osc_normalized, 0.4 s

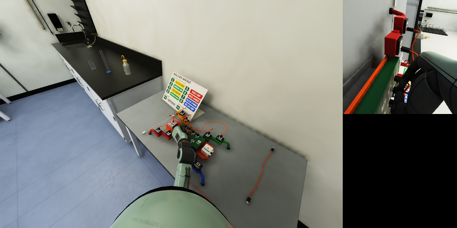R 593 -94 102, 69 -54 -49, 65 76 7, 1, tips 23 41 128, 24 68 130, 8 54 77, -13 51 68. Base. Head 0 44. Camera 112 0 736, 72 0 -69, 0 -100 0

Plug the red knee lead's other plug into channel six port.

[-0.001, 0.000, -0.005, 0.000, 0.000, 0.000, 0.99, 0.007, 0.012, -0.006, 0.002, -0.010, -0.001, 0.002, 0.000, -0.003, 0.000, 0.000, 0.000, 0.000, 0.000, 0.000, 0.000, 0.000]
